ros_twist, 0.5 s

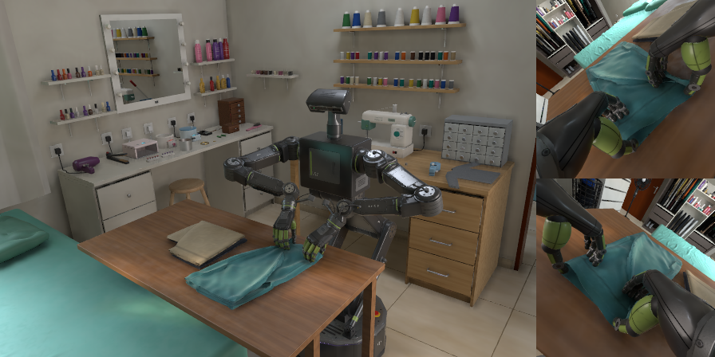R 379 27 799, 2 18 -98, 97 21 6, 48, tips 15 15 124, 21 78 126, 4 78 125, -13 78 121, -28 81 110. L 388 153 798, -1 -18 -98, -94 34 -6, 47, tips 15 -15 124, 21 -78 126, 4 -78 125, -13 -78 121, -28 -81 109. Base. Camera 1559 1021 1644, -69 -64 -34, -67 74 -5

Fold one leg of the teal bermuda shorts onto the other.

right_twist: {linear: {x: 0.001, y: 0.000, z: 0.000}, angular: {x: 0.00, y: 0.00, z: 0.00}}
right_gripper: {position: 0.035}
right_thumb: {thumb_x: 0.000, thumb_y: 0.014, thumb_z: 0.000}
right_index: {index_x: 0.000, index_y: -0.020, index_z: 0.000}
right_middle: {middle_x: 0.000, middle_y: -0.011, middle_z: -0.001}
right_ring: {ring_x: 0.000, ring_y: -0.016, ring_z: 0.000}
right_little: {little_x: 0.001, little_y: -0.010, little_z: 0.000}
left_twist: {linear: {x: 0.001, y: 0.000, z: 0.000}, angular: {x: 0.00, y: 0.00, z: 0.00}}
left_gripper: {position: 0.034}
left_thumb: {thumb_x: 0.000, thumb_y: -0.012, thumb_z: 0.000}
left_index: {index_x: 0.000, index_y: 0.019, index_z: 0.000}
left_middle: {middle_x: 0.000, middle_y: 0.016, middle_z: 0.001}
left_ring: {ring_x: 0.000, ring_y: 0.017, ring_z: 0.000}
left_little: {little_x: 0.000, little_y: 0.018, little_z: 0.000}
cmd_vel: {linear: {x: 0.000, y: 0.000}, angular: {z: 0.000}}
